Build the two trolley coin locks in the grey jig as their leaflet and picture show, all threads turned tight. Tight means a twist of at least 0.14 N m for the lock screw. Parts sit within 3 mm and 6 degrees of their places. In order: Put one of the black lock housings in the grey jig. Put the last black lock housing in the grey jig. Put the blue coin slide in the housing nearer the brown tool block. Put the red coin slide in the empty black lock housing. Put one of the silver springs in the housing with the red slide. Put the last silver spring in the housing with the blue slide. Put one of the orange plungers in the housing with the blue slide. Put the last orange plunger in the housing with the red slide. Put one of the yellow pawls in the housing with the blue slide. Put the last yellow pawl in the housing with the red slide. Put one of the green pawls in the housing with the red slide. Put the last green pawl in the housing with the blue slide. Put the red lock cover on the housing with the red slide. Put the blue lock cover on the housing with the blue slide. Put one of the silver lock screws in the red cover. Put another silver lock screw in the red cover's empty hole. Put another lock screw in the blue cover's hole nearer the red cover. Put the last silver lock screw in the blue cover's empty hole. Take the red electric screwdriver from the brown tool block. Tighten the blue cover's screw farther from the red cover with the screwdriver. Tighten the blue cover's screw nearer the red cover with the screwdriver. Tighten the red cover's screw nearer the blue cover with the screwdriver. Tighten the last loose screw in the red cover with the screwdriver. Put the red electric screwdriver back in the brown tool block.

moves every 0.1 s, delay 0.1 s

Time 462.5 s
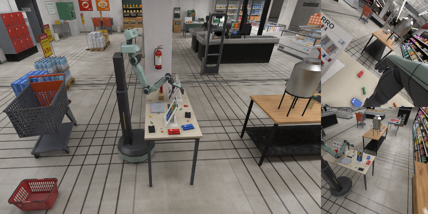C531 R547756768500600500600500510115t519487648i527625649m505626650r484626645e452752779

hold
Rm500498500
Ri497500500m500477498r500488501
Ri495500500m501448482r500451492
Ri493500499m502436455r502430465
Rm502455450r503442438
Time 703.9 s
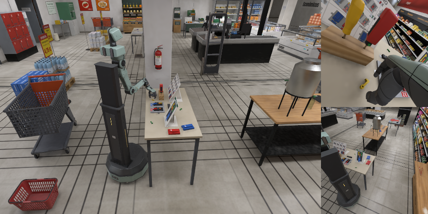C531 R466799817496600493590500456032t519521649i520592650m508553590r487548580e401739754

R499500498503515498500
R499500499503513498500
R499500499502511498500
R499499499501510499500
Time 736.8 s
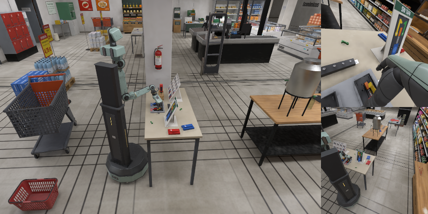C531 R492795751502598521558516420082t520487647i520625648m508552589r487548580e392745725

Rt500512502i500493502
Rt500514501i500490501
Rt500512500i500490500
Rt500510500i500491500
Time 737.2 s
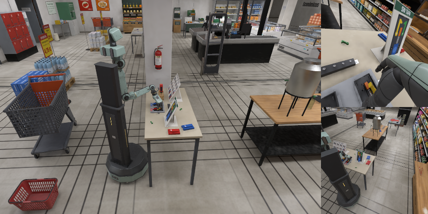C531 R492795751502598521558516420064t520501649i520615650m508552589r487548580e392745725

Rt500509499i500491500
Rt500509494i500490500
Rt501511486i500489493
Rt501510483i500489488
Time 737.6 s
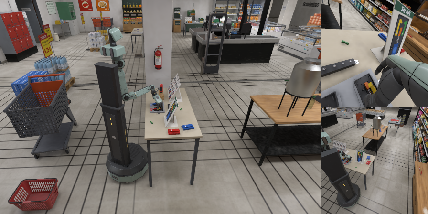C531 R492795751502598521558516420041t520516642i520600648m508552589r487548580e392745725

Ri501491484
Rt501505493i502492487
Rt501507497i502491493
Rt501504498i501496497
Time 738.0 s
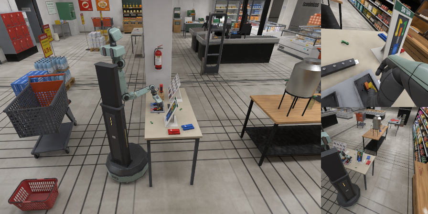C531 R492795751502598521558516420027t522524630i522589632m508552589r487548580e392745725

Ri500497499
Rt500499500i500497500
Rt500501500
Rt500501500i500500501
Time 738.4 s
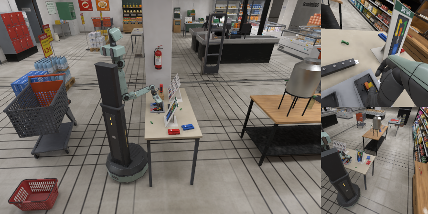C531 R492795751502598521558516420021t522527629i523583631m508552589r487548580e392745725

Rt500503499i500498499m500500499r500500499
Rt500501500i500499500m500501500r500500501
Rr500500501
Rt500502500i500498499m500500499r500500499
Rt500501500i500500499m500500501r500500499
Rt500501500i500501500
Ri500501501m500500501r500500501
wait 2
R500504500
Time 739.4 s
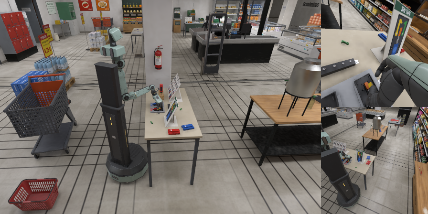C531 R492795751502598521558516420018t522530628i523582630m508553590r487548580e392745725

R500508500
R500509500
R500507500
R499506500
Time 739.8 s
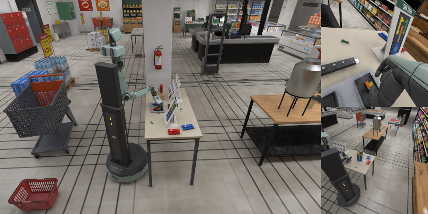C531 R492797751502598521558516420018t522530628i523582631m508553590r487548580e392745725

R500504500
hold
hold
hold
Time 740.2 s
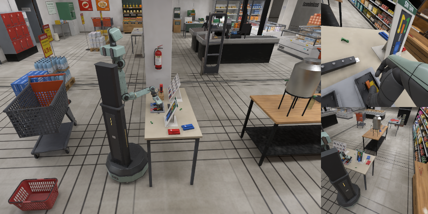C531 R492799751502598521558516420018t522530628i523582631m508553590r487548580e391745725

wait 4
R500502500500499500500
R500504499
R499506498
R499508498
R500508499
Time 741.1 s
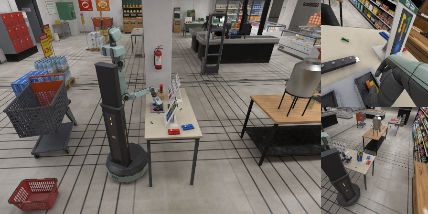C531 R492801751502598521559516421018t522530628i523582631m508553590r487548580e391745724

R500506501
R500505501
R500505501
R500504501
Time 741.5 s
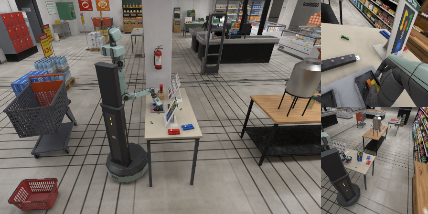C531 R492804751502598521559516421018t522530628i523582631m508553590r487548580e391745724

R500502501
hold
R500501500
Rt500503500i500496500
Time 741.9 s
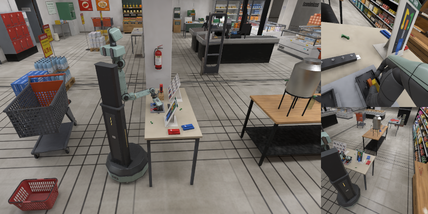C531 R492805751502598521559516421018t522530628i523582631m508553590r487548580e391745724

R500500500t500505500i501495500
Ri501495500
Ri501495500
Rt500502500i500495500
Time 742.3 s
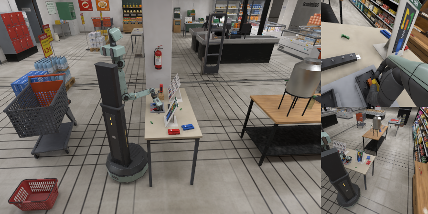C531 R492805751502598521559516421011t523535628i524577631m508553590r487548580e391745724

Ri500495500
Rt499503500i500495500
Rt500499499i500499499
Rt500502499i500497498m500500498r500500498
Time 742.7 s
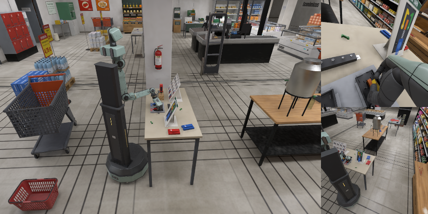C531 R492805751502598521559516421007t522536629i524573631m508553590r487548580e391745724

Ri501497498m500499496r500500496
Rt500503499
Rt501503499i501496499m500500496r500500496
Rm500500496r500500497
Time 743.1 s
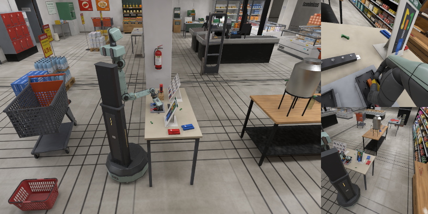C531 R492805751502598521559516421006t522537628i524572630m508552586r487548576e391745724

Rm500500496r500500497
Rm500500496r500501497
Rm500500497r500501497
Rm500501497r500501497
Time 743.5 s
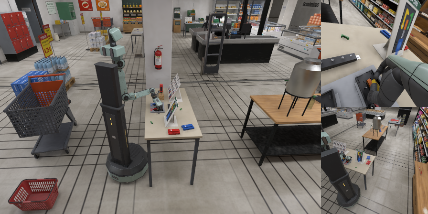C531 R492805751502598521559516421005t523537628i524572630m508552581r487549572e391745724

R500500501
R500499501
R500498501
R500497500
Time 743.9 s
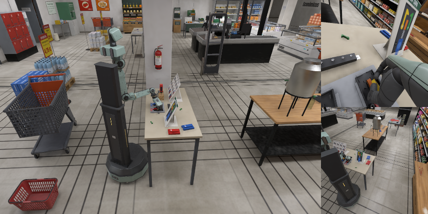C531 R492805751502598521559516421006t523537628i524572631m508553578r486550570e391745724

R500495500
R500493500
R500493500
R500493500t499503499i500496498r500501499
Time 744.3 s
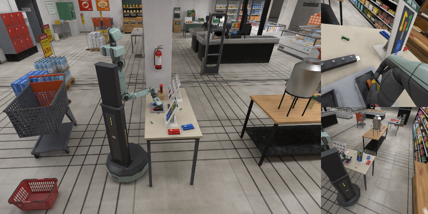C531 R491802751502598521559516421006t523537628i525571631m508553578r486550570e391745724

R500493500
R501493500
R500495500
R500497500
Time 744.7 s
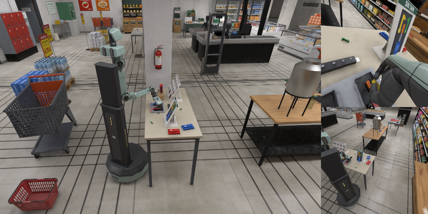C531 R492799751502598521559516421005t522537628i524571631m508553578r486551569e391745724

R500498500
hold
hold
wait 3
R500498497500500501500
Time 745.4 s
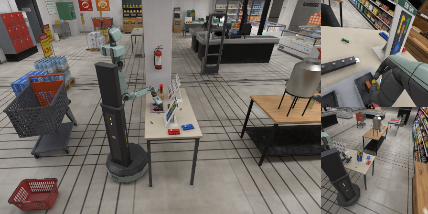C531 R492799751502598521559516421005t522537628i524571631m508553578r486551569e391745725

R499495492500501502500
R498496483500503503500
R498499473500505505500
R498500464500506507500
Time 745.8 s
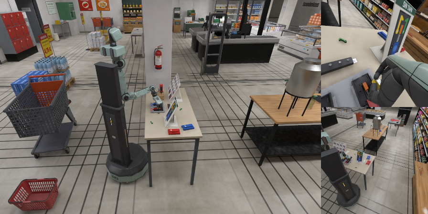C531 R491798746499598521556518419005t522537628i524571631m508553578r486551569e392745724

R497500458500508508500
R497502456501508509500
R497503455501508509500
R497507459500508508500
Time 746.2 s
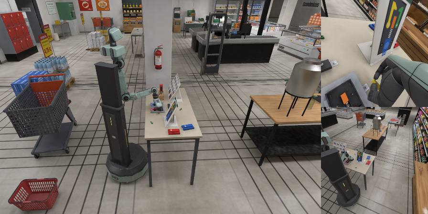C531 R489798727489596524543526414005t522537628i524571631m508553578r486551569e395745723

R497512465500507507500t501503499
R498516474500506506500
R499519483500505505500
R500519491500503503500
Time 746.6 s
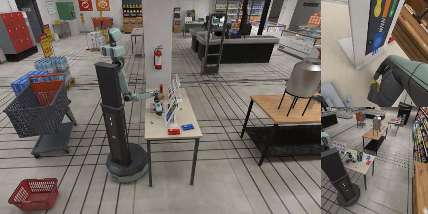C531 R488804713482595527531532410005t523537628i524571630m508553578r486551569e400745722

R500517496500502502500
R500512499
R500508500
R500504500
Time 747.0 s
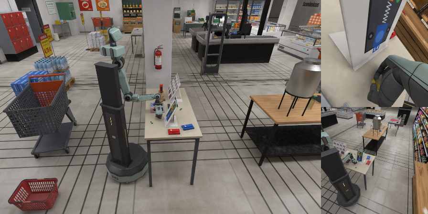C531 R488810712480594528528533410005t523537628i524571630m508553578r486551569e401744722

hold
hold
R500500499i500497499
R500499498t500501500i500499500
R500499498t500499500i500501500
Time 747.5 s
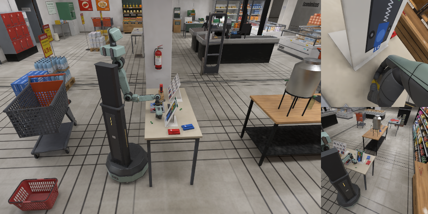C531 R488811711480594528528533410005t523537628i524571631m508553578r486551569e401744722

R501499498
R501499498t500498500i500501500
R500499499t500499500m500500501r500500501
R500499500t499497500i499505500m500499505r500498505
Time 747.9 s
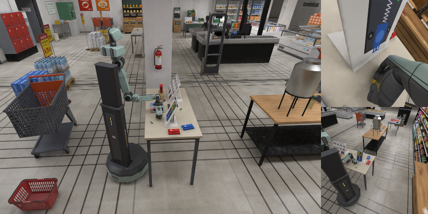C531 R488811711480594528528533410007t523536628i524572631m508553578r486551569e401744722

R500498500t500494501i499509500m500500507r500499506
R500497501t500493502i499510500m500500507r500499507
R499496501t500496500m500500506r500499506
R499495501
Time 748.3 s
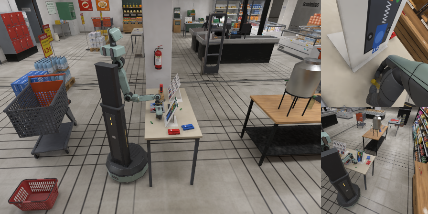C531 R489810711480594528528532410017t523530629i523581631m508553585r486549575e401744722

R500493500t500501499
R500490500m500500501r500500501
R500487500
R500487500
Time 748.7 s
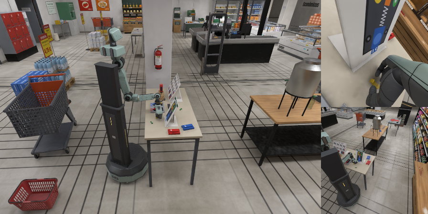C531 R488807711480594528528532410019t522530629i523583631m508552589r487548579e401744722

R500487500
R500489500
R500493500
R500496500
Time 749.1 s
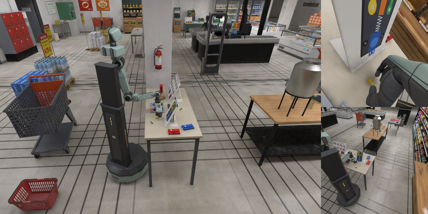C531 R488801711480594528528532410019t522530629i523583631m508552589r487548579e401744722

hold
R500500500
hold
hold
R500500500499498501500
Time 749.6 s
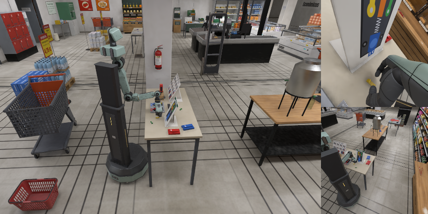C531 R488800711480594528528532410019t522530629i523583631m508552589r487548579e401744722

R500500501498495502500
R501499501498492502500
R501499501497490503500
R501499501496488503500
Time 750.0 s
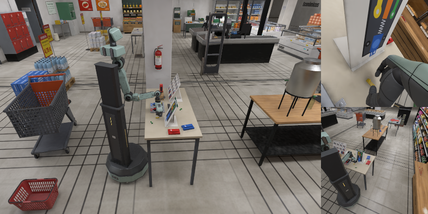C531 R488800711475594523535531412019t522530629i523583631m508552589r487548579e402744722

R501499502495486504500
R500499502494485504500
R500499502493484504500
R500500502493483503500
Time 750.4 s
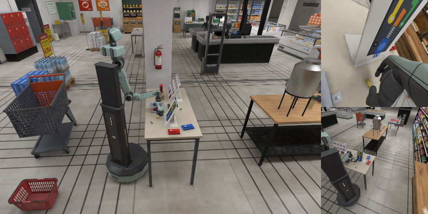C531 R488800711466594508552526419019t522530629i523583631m508552589r487548579e403744723

R500500502493483503500
R499500502493484503500
R498500502493484502500
R498500502493484502500
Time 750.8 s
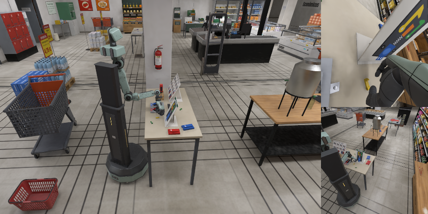C531 R488799711462591486573520434019t522530629i523583631m508552589r487548579e400744724

R498500502493484501500
R498500503493483501500
R498501502492483501500
R498501502492484500500
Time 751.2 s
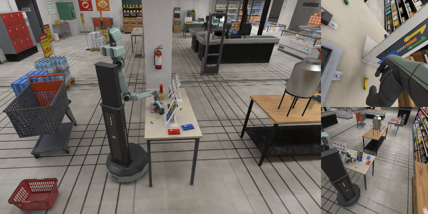C531 R487799711466588466587515453019t522530629i523583631m508552589r487548579e394745724

R497501502493484499500
R497500502493483499500
R497501501493483499500
R497501501493484498500
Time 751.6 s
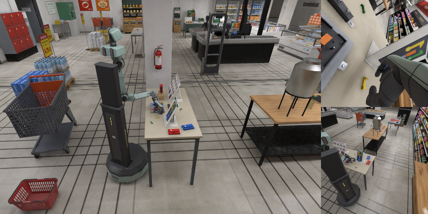C531 R487799711478583449596510475019t522530629i523583631m508552589r487548579e386745722

R497501501493484497500
R496501501493484497500
R496501501493485497500
R497501501494486497500
